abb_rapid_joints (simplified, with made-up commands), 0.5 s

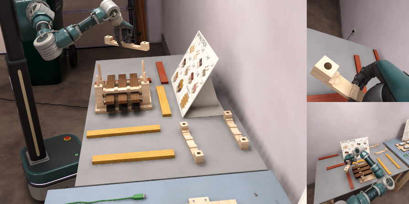R joints 133 107 -111 106 105 -82 -32, 378 -445 233, 0 2 -100, 81 58 1, 22, tips 16 28 124, 24 65 125, 7 65 125, -10 43 56, -22 41 51. Torso joints 665. Base. Camera -264 -2096 796, 39 80 -46, 89 -45 -5
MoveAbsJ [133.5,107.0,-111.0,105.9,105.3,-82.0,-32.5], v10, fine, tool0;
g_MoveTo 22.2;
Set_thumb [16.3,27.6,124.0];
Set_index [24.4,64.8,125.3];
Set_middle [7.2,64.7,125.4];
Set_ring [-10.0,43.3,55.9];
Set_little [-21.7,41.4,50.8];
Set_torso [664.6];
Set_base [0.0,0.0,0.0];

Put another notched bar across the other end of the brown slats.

MoveAbsJ [133.2,106.5,-109.0,91.8,114.5,-98.6,-62.0], v150, fine, tool0;
g_MoveTo 6.9;
Set_thumb [18.3,54.6,114.0];
Set_index [22.0,50.9,120.4];
Set_middle [6.0,51.1,119.5];
Set_ring [-10.2,43.6,55.6];
Set_little [-21.1,40.9,51.4];
Set_torso [663.7];
Set_base [0.0,-0.1,0.0];
